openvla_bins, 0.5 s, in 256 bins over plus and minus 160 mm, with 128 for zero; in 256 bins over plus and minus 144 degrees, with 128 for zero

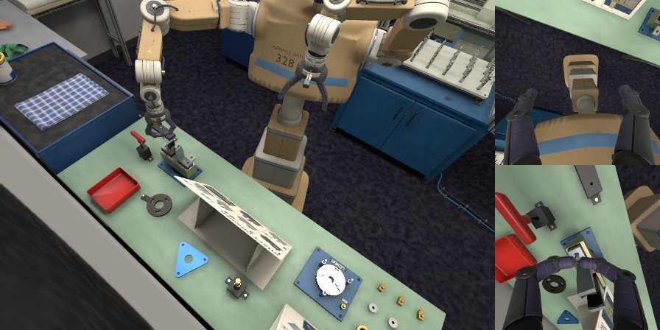R -346 -119 1093, -7 58 81, 92 -27 27, 4, tips 0 -11 130, 0 10 131. L 182 -211 877, -6 57 82, -95 -29 13, 126, tips 0 75 146, 0 -74 147. Base. Camera 1004, 6 -57 -82

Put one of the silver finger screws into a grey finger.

129 146 136 130 115 110 0 128 128 128 128 128 128 128 128 128 128 128 128 255 128 128 128 128 128 128 128 128 128
